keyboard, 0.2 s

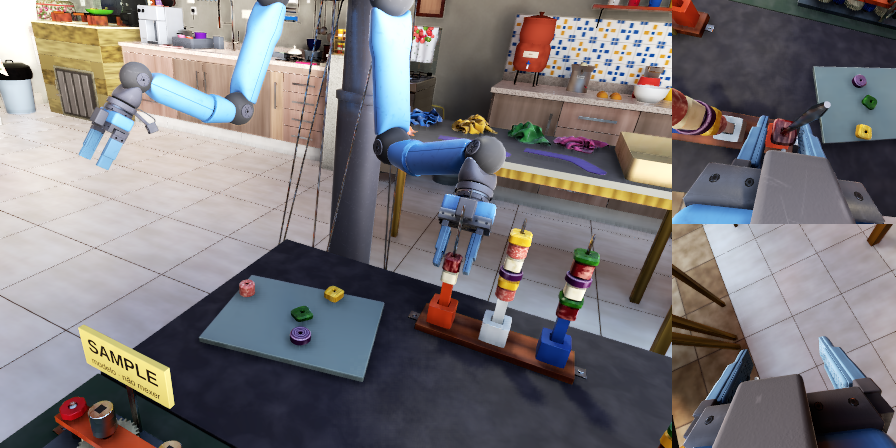R -571 348 1021, -38 82 -43, -75 0 67, 94. L 239 394 682, -29 76 -58, -89 0 45, 44. Base. Camera 536, 3 43 90, 100 -6 0

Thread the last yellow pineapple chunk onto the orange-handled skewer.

L> w1
